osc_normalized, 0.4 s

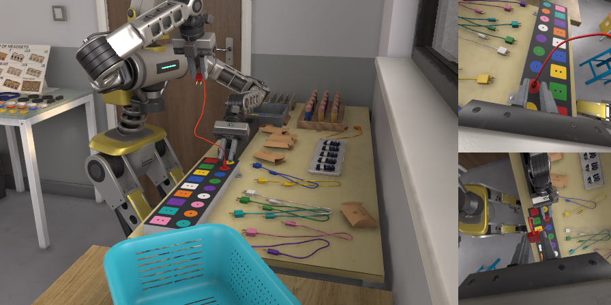R 302 -101 1091, -8 33 -94, 97 24 0, 22. L 344 -25 819, 19 -71 -68, -97 -26 0, 22. Base. Camera 1025 -1172 1320, -47 81 -34, 86 50 0

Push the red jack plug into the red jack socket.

[-0.079, 0.298, -0.140, -0.012, -0.006, 0.013, 1.00, -0.097, 0.358, 0.385, 0.197, 0.047, 0.002, 0.61, 0.000, 0.000, 0.000]
